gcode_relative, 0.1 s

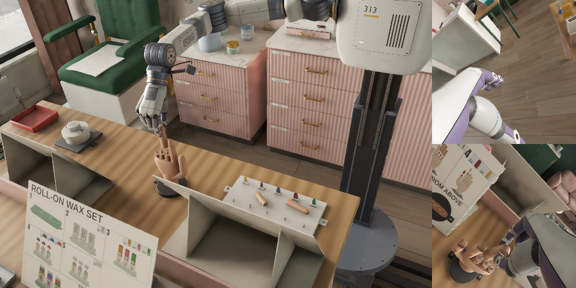R 587 -508 246, -1 0 -100, 99 16 -1, 6, tips 15 31 124, 16 58 125, 7 45 63, -10 43 56, -22 41 51. L 450 250 430, 0 0 -100, -94 -34 0, 96, tips 15 12 123, 21 -106 124, 4 -106 125, -13 -107 122, -28 -104 102. Base. Camera 1269 137 913, -65 -43 -62, -50 86 -8

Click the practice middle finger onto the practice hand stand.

T1 G91 G1 X0.1 Y0.5 Z-2.5 A0.0 B0.2 C-0.4 S0.0
